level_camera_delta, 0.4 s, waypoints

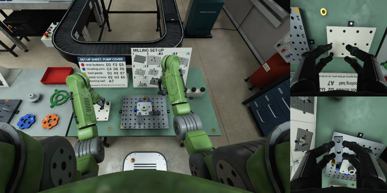R 128 682 437, 1 100 0, 28 0 -96, 16, tips 18 -16 146, 18 17 146, -18 17 146, -18 -16 146. L -304 689 329, 0 100 0, -100 0 -1, 34, tips 18 25 147, 18 -25 147, -18 -25 147, -18 25 147. Base. Head 0 60. Camera 809, 0 87 50, 100 0 0

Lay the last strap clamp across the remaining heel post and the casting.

R416501484500406501485t500514495i500481493m500481493r500519493 L500500500500500500501t500501500i500500500m500500500r500500500 B500500500 E500500
